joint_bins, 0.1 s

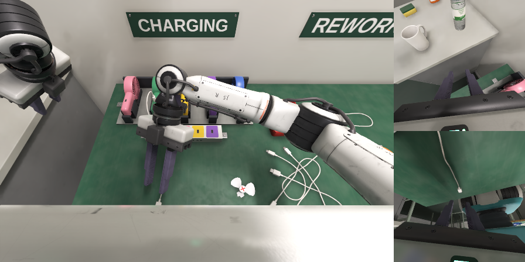R joints 60 1 -75 81 -78 95 -71, 252 104 95, -66 20 -72, -45 -88 16, 38. L joints 98 61 -99 121 -115 109 126, 435 393 195, 20 54 -82, 94 -34 0, 38. Torso joints 377. Base. Head 0 58. Camera 139 0 532, 53 0 -85, 0 -100 0

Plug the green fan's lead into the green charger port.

125 125 126 122 126 129 109 75 128 128 128 128 128 128 128 75 128 128 128 128 128 128
